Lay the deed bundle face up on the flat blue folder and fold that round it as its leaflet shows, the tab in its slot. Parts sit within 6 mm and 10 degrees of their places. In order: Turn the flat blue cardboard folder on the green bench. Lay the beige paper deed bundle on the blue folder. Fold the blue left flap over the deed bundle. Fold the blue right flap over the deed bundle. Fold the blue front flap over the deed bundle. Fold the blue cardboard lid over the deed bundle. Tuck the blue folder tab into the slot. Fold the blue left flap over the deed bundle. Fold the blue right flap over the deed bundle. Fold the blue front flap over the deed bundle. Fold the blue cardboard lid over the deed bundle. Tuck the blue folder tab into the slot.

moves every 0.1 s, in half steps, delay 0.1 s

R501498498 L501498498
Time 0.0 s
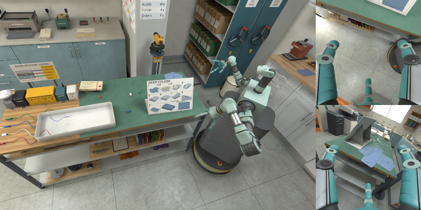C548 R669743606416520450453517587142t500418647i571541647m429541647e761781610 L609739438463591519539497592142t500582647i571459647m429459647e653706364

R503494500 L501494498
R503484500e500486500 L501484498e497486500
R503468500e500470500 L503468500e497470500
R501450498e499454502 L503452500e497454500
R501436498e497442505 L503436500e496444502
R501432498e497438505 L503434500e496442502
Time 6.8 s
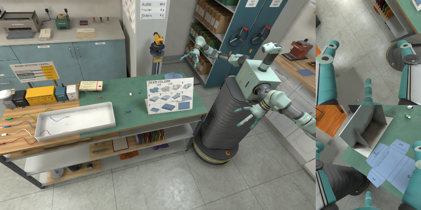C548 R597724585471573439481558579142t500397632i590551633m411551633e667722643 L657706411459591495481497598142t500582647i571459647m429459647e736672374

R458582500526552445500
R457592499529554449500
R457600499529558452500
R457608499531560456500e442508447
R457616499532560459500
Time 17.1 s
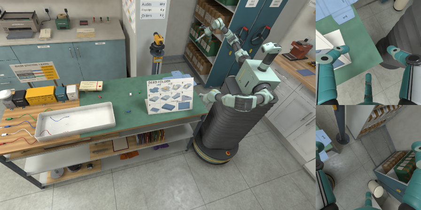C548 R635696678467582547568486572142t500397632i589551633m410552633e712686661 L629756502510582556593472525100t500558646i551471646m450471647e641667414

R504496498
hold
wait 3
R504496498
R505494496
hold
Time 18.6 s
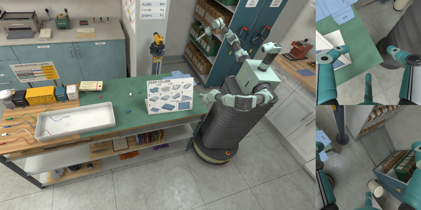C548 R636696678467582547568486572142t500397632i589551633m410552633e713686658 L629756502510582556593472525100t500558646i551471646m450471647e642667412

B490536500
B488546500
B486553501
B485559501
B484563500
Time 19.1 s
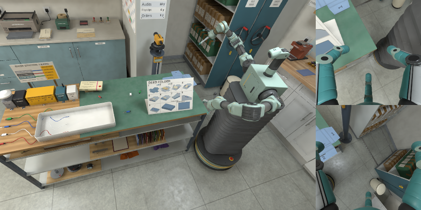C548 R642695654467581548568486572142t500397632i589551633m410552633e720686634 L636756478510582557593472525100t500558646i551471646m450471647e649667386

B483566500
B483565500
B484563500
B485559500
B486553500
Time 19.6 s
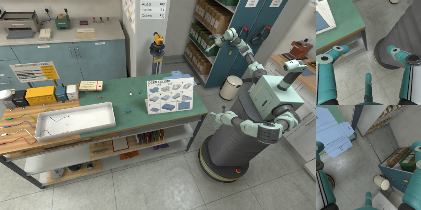C548 R651695620467581547568486572142t500397632i589551633m410552633e729686600 L645756444510582557593472525100t500558646i551471646m450471647e658666354

B488545500
B491535500
B494525501
L500498507 B496514501
B499504500
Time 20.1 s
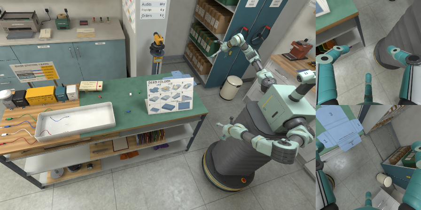C548 R656694600467581548568486572142t500397632i589551633m410552633e733686583 L650756424510582557593472525100t500558646i551471646m450471647e662667337

B503500499
B506500500
B508502500
B511503500
B514504500
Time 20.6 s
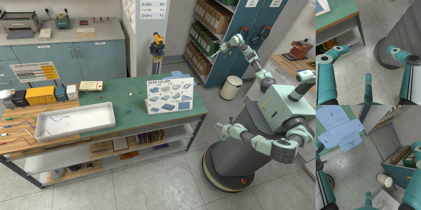C548 R654696601467582547568486572142t500397632i589551633m410552633e730686583 L647756425510582556593472525100t500558646i551471646m450471647e659667336

B517504500
B519505500
B522505500
B525506500
B528506500
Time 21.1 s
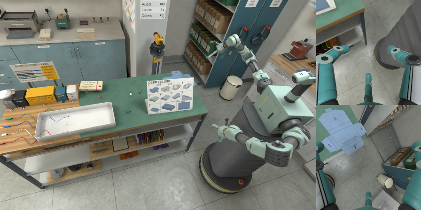C548 R644695598467582547568486572142t500397632i589551633m410552633e719686580 L638756422510582557593472525100t500558646i551471646m450471647e648667333

B530507500
B532508500
B535509500
B537509500
B540510500
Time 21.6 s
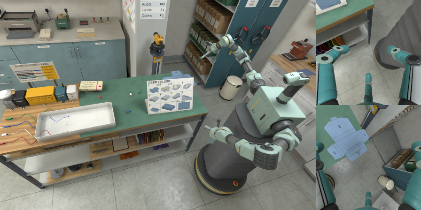C548 R627695593467582547568486572142t500397632i589551633m410552633e702686575 L621756417510582557593472525100t500558646i551471646m450471647e631667329

B542511500
B544511500
B546511500
B548512500
B550512500
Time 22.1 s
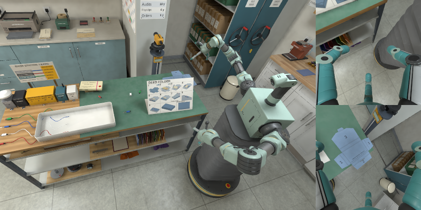C548 R604695587467582547568486572142t500397632i589551633m410552633e678686569 L597756411510582557593472525100t500558646i551471646m450471647e607667322

B551512500
B553513500
B555514500
B557514500
B557514501
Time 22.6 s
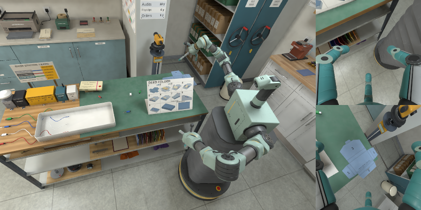C548 R576695580467582547568486572142t500397632i589551633m410552633e650686562 L570756404510582557593472525100t500558646i551471646m450471647e579667315

B558515501
B560515500
B561515500
B562515500
B562515500
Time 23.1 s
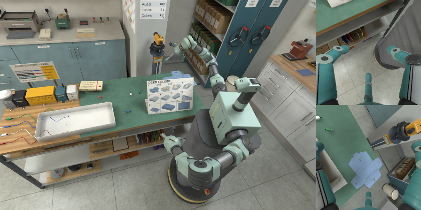C548 R544695571467582547568486572142t500397632i589551633m410552633e618686553 L538756395510582557593472525100t500558646i551471646m450471647e547667306

B563515500
B564515500
B564516500
B564516500
B564516500
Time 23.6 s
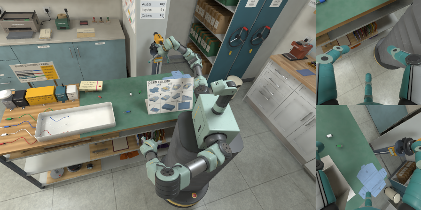C548 R510695563467582547568486572142t500397632i589551633m410552633e584686544 L504756386510582557593472525100t500558646i551471646m450471647e514667298

B564516500
B564516500
B563515500
B563515500
B563515500
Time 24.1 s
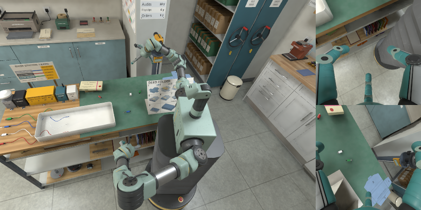C548 R477695553467582547568486572142t500397632i589551633m410552633e551686535 L470756377510582557593472525100t500558646i551471646m450471647e480666289

B562516500
B561515500
B560515500
B559515501
B558514500
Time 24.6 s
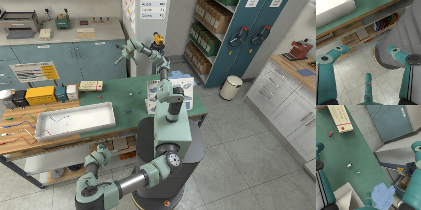C548 R444695545467582547568486572142t500397632i589551633m410552633e518686527 L438756369510582557593472525100t500558646i551471646m450471647e448666280

B557513500
B555514500
B554514500
B552513500
B550512500
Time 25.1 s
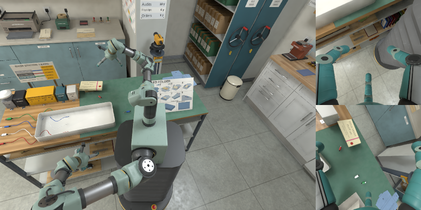C548 R415695537467582547568486572142t500397632i589551633m410552633e489686519 L408756361510582557593472525100t500558646i551471646m450471647e419666272

B549512500
B547511500
B545511500
B542511500
B540510500
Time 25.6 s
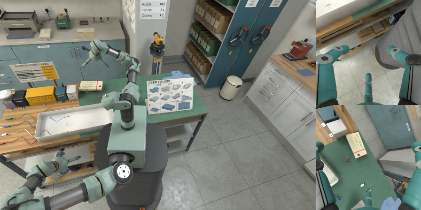C548 R389695531467582547568486572142t500397632i589551633m410552633e465686513 L383756354510582557593472525100t500558646i551471646m450471647e394666266

B538509500
B536509500
B534508500
B531507500
B528507500
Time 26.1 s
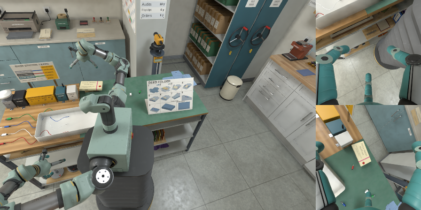C548 R370695525467582547568486572142t500397632i589551633m410552633e446686508 L364756349510582557593472525100t500558646i551471646m450471647e375666261

B526507500
B523506500
B520505500
B518504501
B515504500
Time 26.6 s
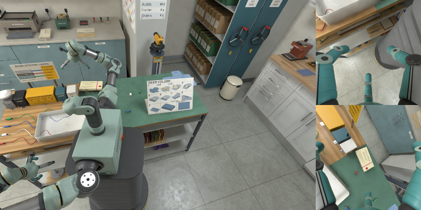C548 R358695522467582547568486572142t500397632i589551633m410552633e434686505 L352756346510582557593472525100t500558646i551471646m450471647e364666258

B512503500
B509502500
B506501500
B503501500
hold
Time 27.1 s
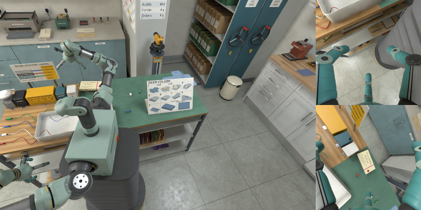C548 R353695521467582547568486572142t500397632i589551633m410552633e430686503 L347756345510582557593472525100t500558646i551471646m450471647e359666257

hold
hold
hold
hold
R507520507495502497500 L513502468500494500500
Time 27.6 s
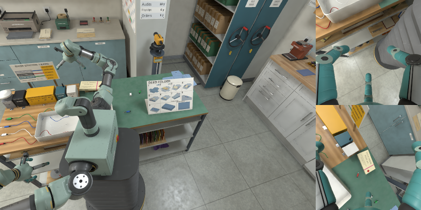C548 R353695520467582547568486572142t500397632i589551633m410552633e430686503 L347756344510582557593472525100t500558646i551471646m450471647e359667257

R513544516490504493500e533484499 L528508432500486500500
R523576531483508490500 L547516384500476500500
R528600537479510488500 L562520350500470500500
R530616544473512486500 L571524327500466500500
R531624546473512486500 L575524321500464500500
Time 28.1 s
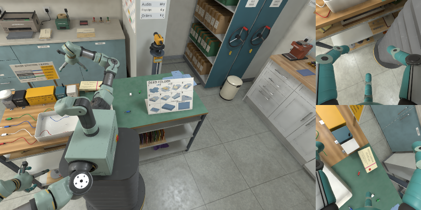C548 R355707525473587541570488571142t500397632i589551633m410552633e437683503 L353759327502582557589472536100t500558646i551471646m450471647e374665240

R531620546473512486500 L572524328500464500500
R528614544475510487500 L570524339500466500500
R526600540478510487500 L561522357500470500500
R522586535481508489500 L554520379498476499500e664554437
R519574528484508491500 L546518400500480497500e622520466
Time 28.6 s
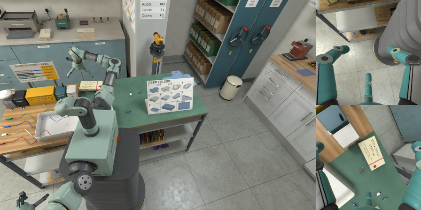C548 R361730533484595527574494567142t500397632i589551633m410552633e438684503 L365763294488582557578472556100t500558646i551471646m450471647e412674217

R517568524486506492500 L540516408500482497500e587486488
R514568525487506491500 L540514406498480499500e572466499
R516574526487506491500 L541514397498478499500
R518578527487506491500 L544514389498478499500
R519582528486506492500 L550518381500476500500
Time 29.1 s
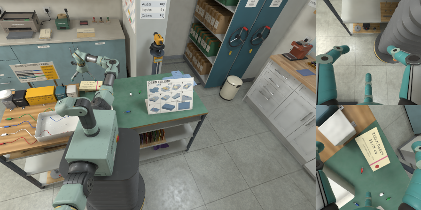C548 R364745539491598517577496564142t500397632i589551633m410552633e435687503 L372766276482582555570472566100t500558646i551471646m450471647e428670215

R519590528484506491500 L555520370500474500500
R518594527484506491500 L556520368500472500500
R515584523487506494500 L550518381500476500500e577502505
R512566518492506494500 L541514407500482500500e561510504
R509540511495504497500 L526508442500488500500e538510502
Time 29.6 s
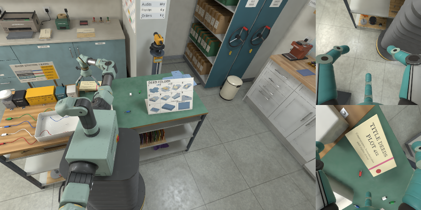C548 R367762544497600507579498561142t500397632i589551633m410552633e428692504 L381770252472582551558472577100t500558646i551471646m450471647e444669216

Le519506501
R504506501
L503500495
hold
hold
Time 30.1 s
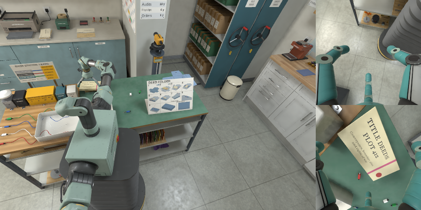C548 R368766545498600506580498560142t500397632i589551633m410552633e426693504 L383771247471582550555472579100t500558646i551471646m450471647e446670216

hold
hold
L504498498
R500496500 L504496498
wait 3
R502514501t500501501i498499501m501499501
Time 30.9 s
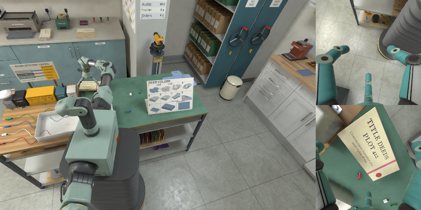C548 R368766545498600506580498560142t500397632i589551633m410552633e426693504 L383771247471582550555472579100t500558646i551471646m450471647e446670216

R503530502t500505504i495498504m504497503
R503550502i495498504
R503558502t500505504i495498504m504498503
R502556501t500504503i495497504m504498502
R502546501t500504503i495497504m505497504
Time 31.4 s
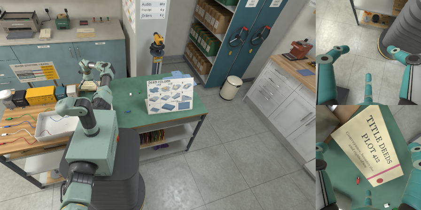C548 R368775545498600506580498560142t500403637i583548638m415549636e424695503 L383771247471582550555472579100t500558646i551471646m450471647e446670216

R503528500t500504503i495497504m505497504
R503514500t500503503i496497504m503498503
Rt500503503i495497503m504498503
Rt500504503i495497503m504498503
Rt500505503i494497504m504498503
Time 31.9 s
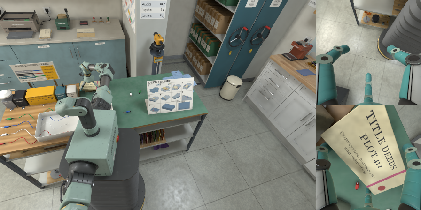C548 R368779545498600506580498560142t500408641i576544643m421546641e423696503 L383771247471582550555472579100t500558646i551471646m450471647e446670216

Rt500506503i496498503m503498503
Ri496498503m504498503
Rt500503502i495497501m504497503
Rt500503502i498499501m505497504
Rt500503502m505497503
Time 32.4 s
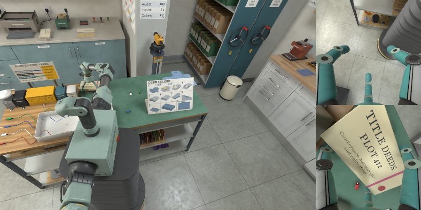C548 R368779546498600506580498560142t500414644i572542646m425543644e423696503 L383771247471582550555472579100t500558646i551471646m450471647e446670216

Rt500499499i501501500m506497502
Rm508496502
Rm506497501
Rm506498501
Rt500509504i490494504m509496504
Rt500516506i480489507m518491506
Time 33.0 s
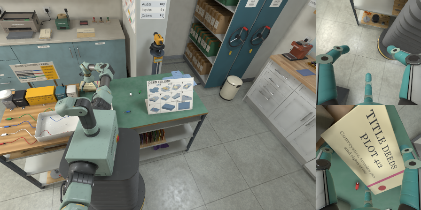C548 R368779545498600506580498560142t500413644i574543645m430539646e423696503 L383771247471582550555472579100t500558646i551471646m450471647e446670216

Rt500522507i472484507m527486506
hold
hold
Ri474484507m521494503
hold
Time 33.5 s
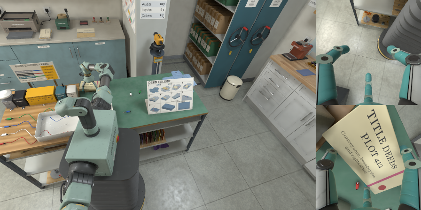C548 R368779545498600506580498560137t500422648i571542646m437529649e423696503 L383771247471582550555472579100t500558646i551471646m450471647e446670216

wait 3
Ri474483507m521497503
hold
hold
R500474500 L494496515500504500500e497506498
R500444500 L486496534500508500500e489512495
R501402496 L476492559500512500500e476516493
R500374483502498501500m520499502 L470490574500516500500e464516492
R498376444502490501500 L464490585500518500500e455522491
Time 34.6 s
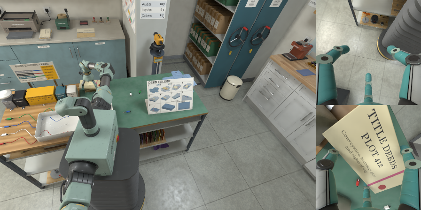C548 R368771545498600506580498560136t500423648i572542645m439528650e426693504 L380770252473582551558472577100t500558646i551471646m450471647e444671216

R495400403500482500500 L463490591500520500500
R492430369500476500500 L462488593500520500500
R489456353500472500500i472482508m520501502e542484500 L460488594500520500500
R490474344500470500500 L460488594502520501500
R490484341500470500500 L460488594502520501500
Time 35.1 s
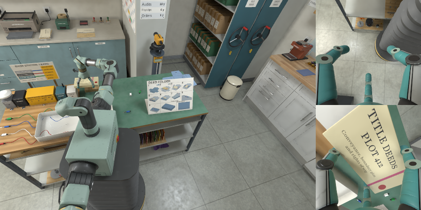C548 R366755525497600506571498570136t500424648i573543645m439529650e435688504 L373769270481582554568471568100t500558646i551471646m450471647e434679213

R489492338500470500500 L460488594500520503500
R488494340500470500500t501511503 L460488594499520502500
R486496339500468500500 L458488590499518502500
R486496339500468500500 L457488592499518502500
R485496340497468500500t501511502i470482508m520501502 L457486592500518500500
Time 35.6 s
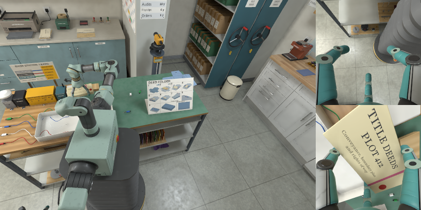C548 R362754495497600506555497583136t500424649i573543645m440529650e432689504 L366767289488582556576472558100t500558646i551471646m450471647e425705213

R484496342497468500500t501511502 L458486595500520500500
R481496342499466502500t501511502 L459486596500520500500
R480496341500464500500t502510502m520501502 L459488596500520500500
R477496342500464500500t502510503 L461488597500520500500
R477496342500464500500t502510503i469482508m520502502 L462488596500520500500
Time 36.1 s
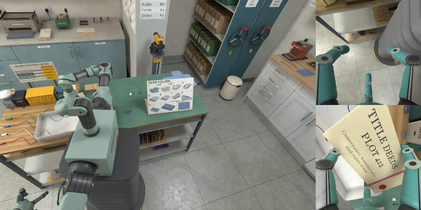C548 R358755464496600504535497594136t500424648i573543645m440529650e414697502 L358765308495582557583471547100t500558646i551471646m450471647e405727224

R474496342499464502500t502510503e354550451 L462486596499520502500
R473494344499462502500t502510502e348542437 L462486596499520502500
R471494343499460502500t502510502e347534426 L462486596500520503500
R470494344500460500500t502510502 L462486596502520501500
R472494353500462500500t502510502 L464488589502520501500
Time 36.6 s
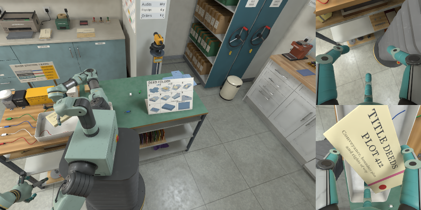C548 R352755434495600503511498599136t500424648i573543645m440530650e386706491 L350763327503582557589472536100t500558646i551471646m450471647e384734238

R475494365500466500500t502509502i468482508 L467488582500518500500
R481494389499472502500t502509502 L472490568500514500500
R486494412499478502500t502509502m519502502 L480490552500510500500
R492494445t502509502 L489492534
R496494470t502509502i468481508m519503502
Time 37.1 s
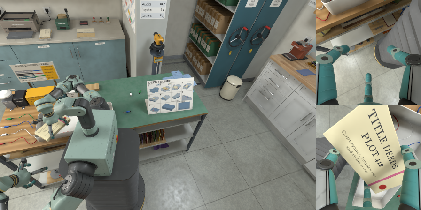C548 R346755411494600502490498599136t500424648i573543645m439530650e366708475 L344761341509582557592471526100t500558646i551471646m450471647e372735250

Rt503509502 L500496507
Rt503509502i467481508
Rt503509502 L502498501500502500500
Rt503508502
R503496500t503508502 L503498500
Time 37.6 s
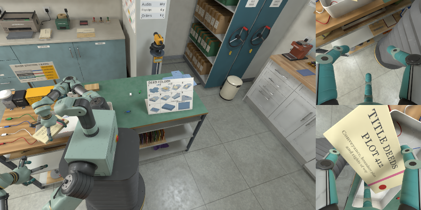C548 R346755409494600501488498599136t500424648i573543645m439530650e365708474 L343761342510582557592471525100t500558646i551471646m450471647e371735251

Rt503508502
Rt503508502
Rt503508502i466481508m519504502 B498500500
Rt503508502 B495500501
Rt503508502 B491499501
Rt503508502 B488499501
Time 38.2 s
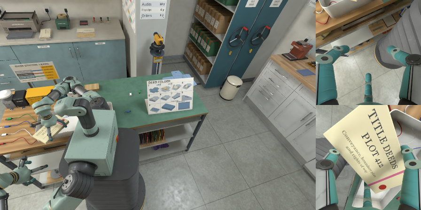C548 R347755408494600501488498599136t500424648i573543645m439530650e367708474 L344761342510582557592471525100t500558646i551471646m450471647e373734251

Rt503508502 B484498502
Rt503508502 B480498502
Rt503507502 B476498503
Rt503507502 B473498503
Rt503507502i465480508 B469497504
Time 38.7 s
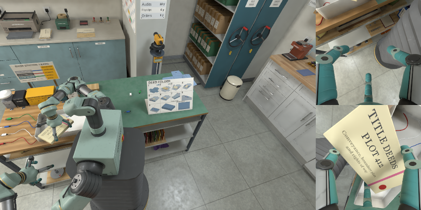C548 R357755409494600501487498599136t500424648i573543645m439530650e377708475 L355761343510582557592471526100t500558646i551471646m450471647e385735251

Rt503507502m519505501 B466497504
Rt503507502 B462497504
Rt503507502 B459496504
Rt503507502 B456496505
Rt503507502 B453496505
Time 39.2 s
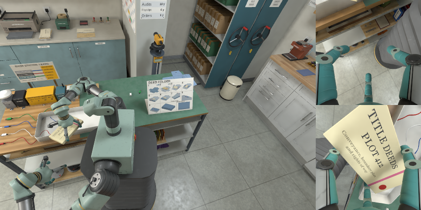C548 R376755410494600501486498599136t500424648i573543645m439530650e396708476 L375761343509582557592471527100t500558646i551471646m450471647e407735253

Rt503507502 B450495506
Rt503507502 B448495506
Rt503507502 B445495506
Rt503507502 B442495506
Rt503507502 B439494507
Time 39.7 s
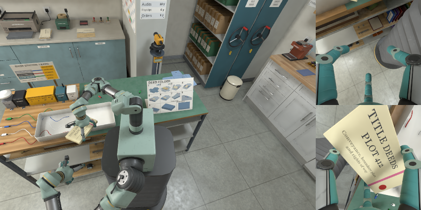C548 R402755412494600501484498599136t500424649i573543645m439530650e422708479 L403761345508582557591471529100t500558646i551471646m450471647e438735256

Rt503507502 B437494508
Rt503507502 B435494508
Rt503507502 B433494507
Rt503507502 B431493507
Rt503507502 B430493508
